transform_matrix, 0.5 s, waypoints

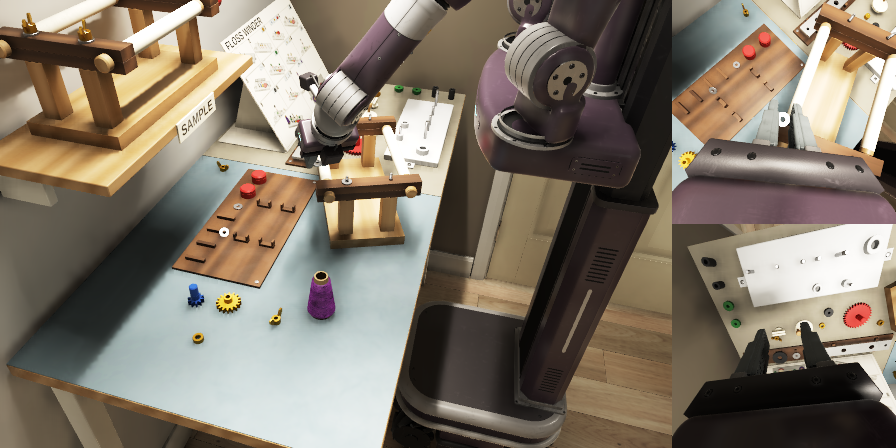R 338 -348 199, -1 0 -100, 1 100 0, 45. L 423 215 176, 34 -49 -80, -83 -56 -1, 19. Base. Camera 177 1026 700, 19 -76 -63, -97 -26 1
right matrix: -1.000 0.007 -0.009 0.338 0.007 1.000 -0.004 -0.348 0.009 -0.004 -1.000 0.199; gripper: 0.045
left matrix: 0.444 -0.830 0.338 0.423 -0.670 -0.558 -0.489 0.215 0.594 -0.009 -0.804 0.176; gripper: 0.019
base: 0.000 0.000 0.000

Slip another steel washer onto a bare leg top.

right matrix: -1.000 0.007 -0.007 0.338 0.007 1.000 -0.005 -0.348 0.007 -0.005 -1.000 0.199
left matrix: 0.180 -0.976 0.126 0.313 -0.786 -0.220 -0.578 0.200 0.592 0.005 -0.806 0.201; gripper: 0.000
